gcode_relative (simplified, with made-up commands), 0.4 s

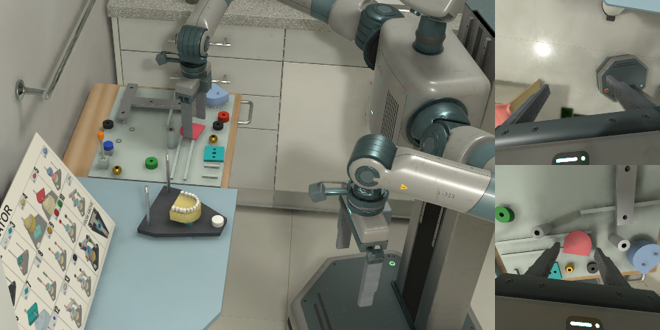R 539 -285 23, 0 0 -100, -52 -85 0, 78. L 355 486 254, 0 0 -100, 0 -100 0, 128. Base. Camera 757 1380 1319, -16 -74 -65, -98 19 3

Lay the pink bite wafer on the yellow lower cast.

T1 G91 G1 X0.5 Y-0.9 Z-12.9
